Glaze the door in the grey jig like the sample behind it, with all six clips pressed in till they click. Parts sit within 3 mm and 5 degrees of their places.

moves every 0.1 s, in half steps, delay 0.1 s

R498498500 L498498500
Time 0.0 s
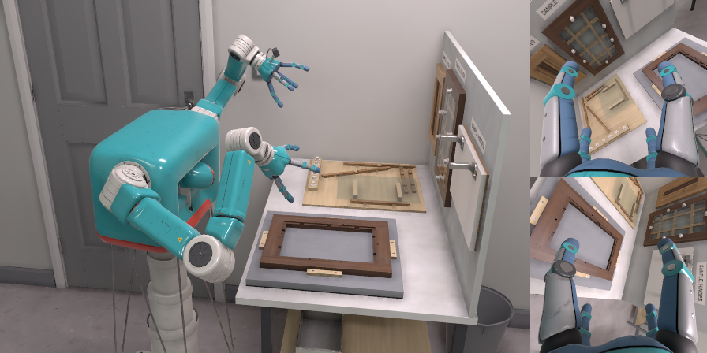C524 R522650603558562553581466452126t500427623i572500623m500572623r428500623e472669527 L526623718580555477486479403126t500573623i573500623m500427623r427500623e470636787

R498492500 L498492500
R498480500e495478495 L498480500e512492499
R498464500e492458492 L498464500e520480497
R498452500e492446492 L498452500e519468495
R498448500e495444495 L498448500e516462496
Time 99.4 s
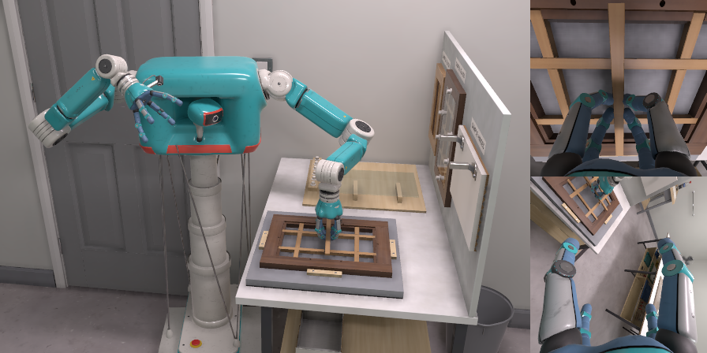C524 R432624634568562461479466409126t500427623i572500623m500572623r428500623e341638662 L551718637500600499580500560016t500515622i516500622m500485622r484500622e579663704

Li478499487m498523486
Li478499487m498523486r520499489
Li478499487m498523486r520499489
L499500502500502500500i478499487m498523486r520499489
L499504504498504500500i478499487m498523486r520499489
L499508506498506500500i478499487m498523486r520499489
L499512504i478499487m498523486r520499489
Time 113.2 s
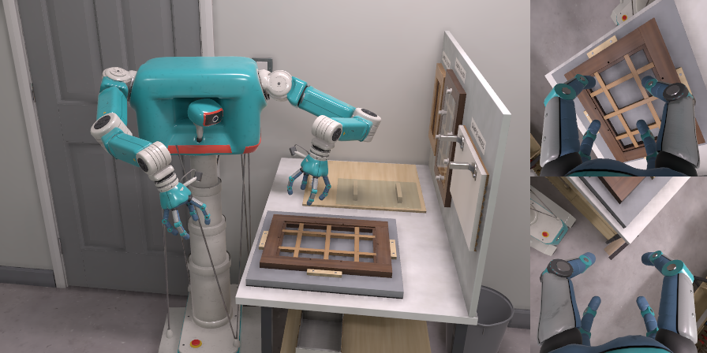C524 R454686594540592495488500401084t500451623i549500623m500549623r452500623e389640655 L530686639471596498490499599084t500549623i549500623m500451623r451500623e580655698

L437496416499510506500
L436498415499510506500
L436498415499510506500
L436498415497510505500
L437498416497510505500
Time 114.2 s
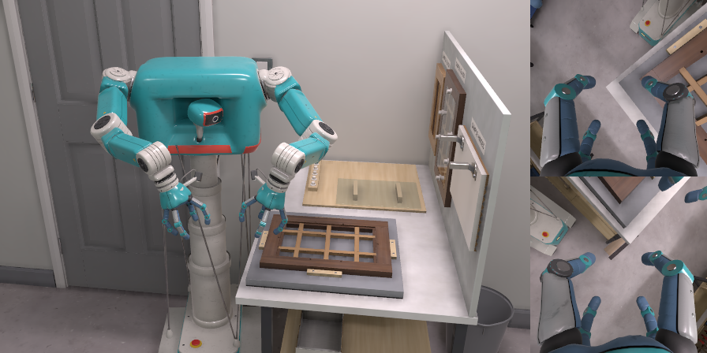C524 R454686594540592495488500401084t500451623i549500623m500549623r452500623e389640655 L497686595462592504509499600084t500549623i549500623m500451623r451500623e540648661

L484496477
L497498495
hold
hold
hold
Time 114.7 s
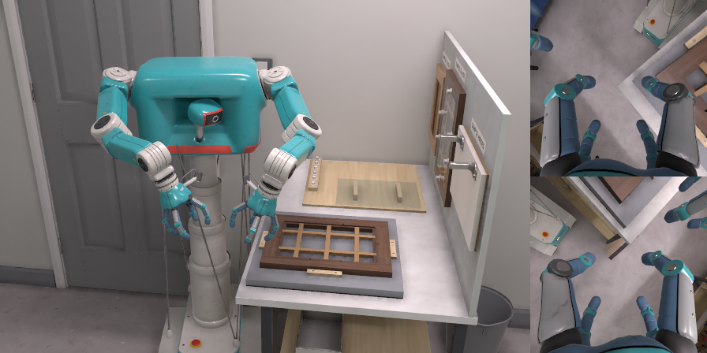C524 R454686594540592495488500401084t500451623i549500623m500549623r452500623e389640655 L492686589461592505511500599084t500549623i549500623m500451623r451500623e530643657

hold
R499494504 L500496502
hold
hold
R500496502
hold
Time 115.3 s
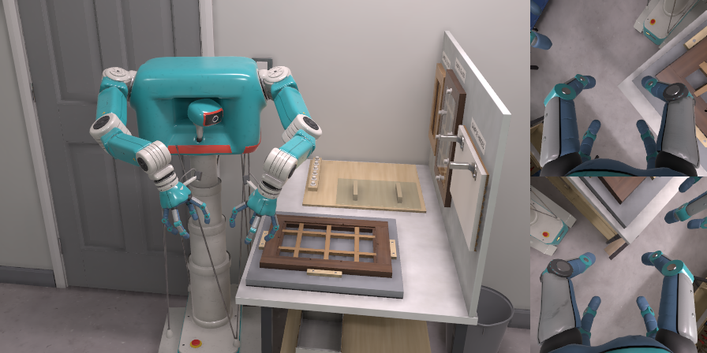C524 R454685594540592495488500401084t500451623i549500623m500549623r452500623e389640655 L492685589461592504511500599084t500549623i549500623m500451623r451500623e531643657

R500496502
B497500495
B487500482
L499496504 B475501464
R496492509 L496492509 B465500451
R496494507 B461499443
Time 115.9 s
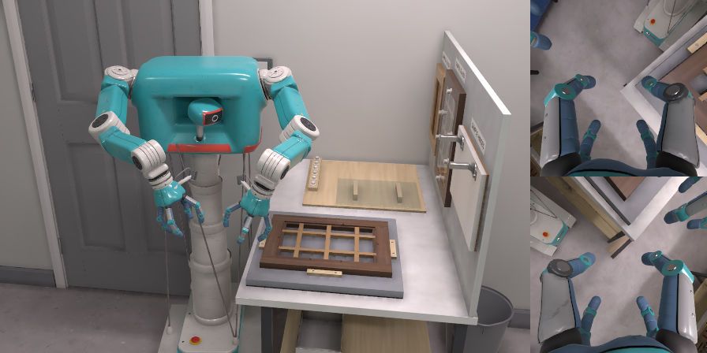C524 R445685601539592493482500402084t500451623i549500623m500549623r452500623e383640669 L483686594461592507518500598084t500549623i549500623m500451623r451500623e525643661

R499498502 L500498502500502500500 B461498437
R498500499500502500500 B466496438
B475495447
B488494457
B504492470
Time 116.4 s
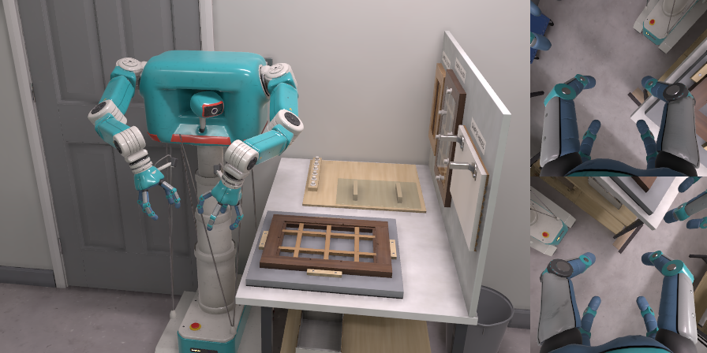C524 R429685620538592487469500405084t500451623i549500623m500549623r452500623e377640691 L466685607463592512531500595084t500549623i549500623m500451623r451500623e516642666

R499502494 L499502494 B519492482
B533492495
R507498496500498500500 L507500496500498500500 B545493503
B553493501
B557493498
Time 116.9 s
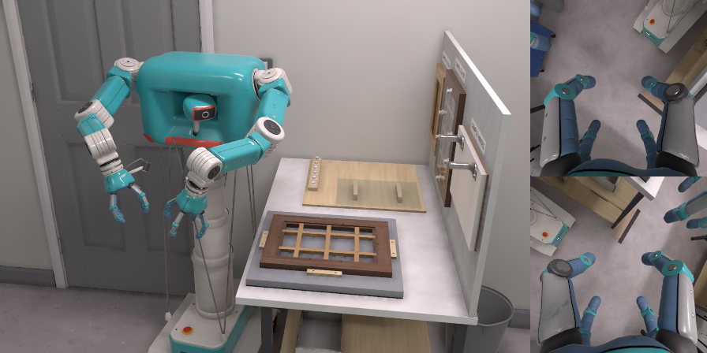C524 R408685607536592483457500409084t500451623i549500623m500549623r452500623e363640683 L443686590464592516542500591084t500549623i549500623m500451623r451500623e498643639

B557493499
B554493502
B545493506
B533493511
B518492517
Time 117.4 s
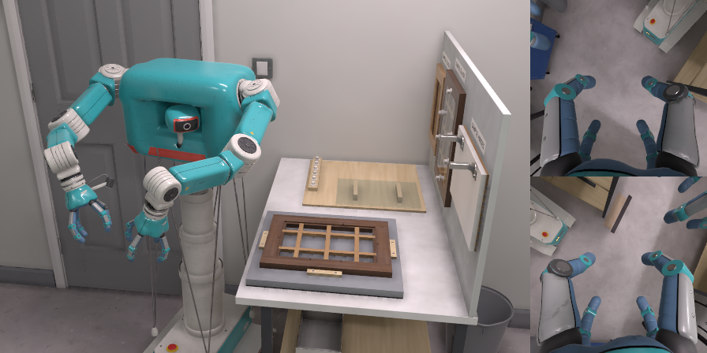C524 R388685584535592480450500413084t500451623i549500623m500549623r452500623e351640665 L421686565466592520549500587084t500549623i549500623m500451623r451500623e483643612

B506492522
B501493516
B500494512
B500494518
B499495525
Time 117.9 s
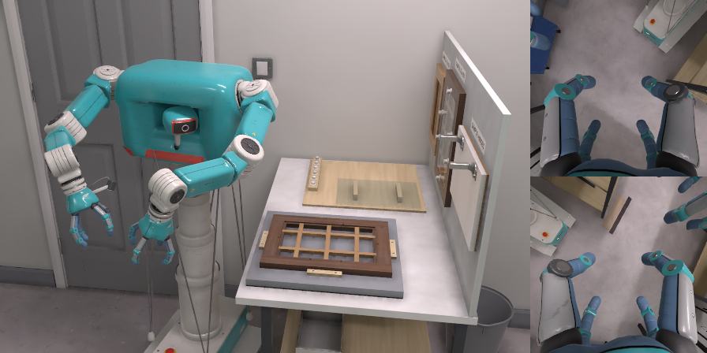C524 R395685580536592482456500410084t500451623i549500623m500549623r452500623e354640659 L429686563465592517544500590084t500549623i549500623m500451623r451500623e489643615

B497496530
R503496505 B497498534
L501496504 B497499539
B496500548
R504498499 B495502554
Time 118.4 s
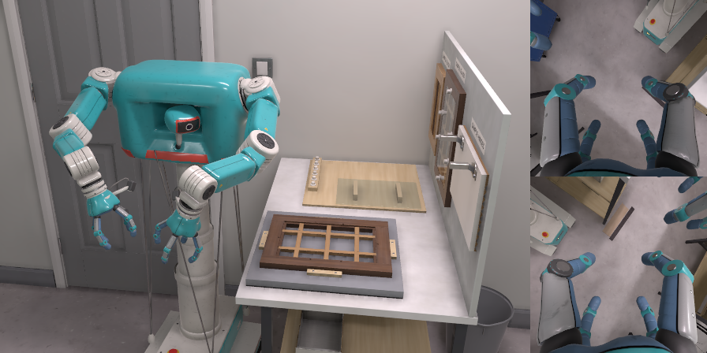C524 R413685579538592487468500405084t500451623i549500623m500549623r452500623e363640650 L450685566463592512531500595084t500549623i549500623m500451623r451500623e503643627

B495504558
L499496502 B495506563
B494508569
R504498499 B494510573
L502498501 B494513579
